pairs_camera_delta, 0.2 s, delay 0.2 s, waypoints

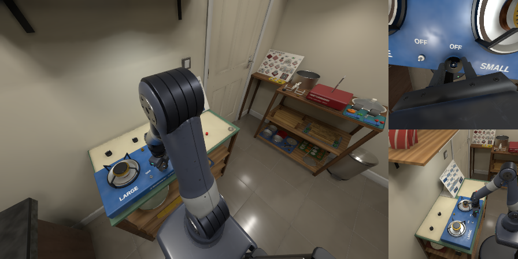R -165 193 697, -1 71 71, 41 -64 64, 42. Base. Camera 729, 0 -71 -71

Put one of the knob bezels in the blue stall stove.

position x=+0 y=+3 z=+3 grip=-11 | base forward=+0 left=+0 turn_left=+0.0
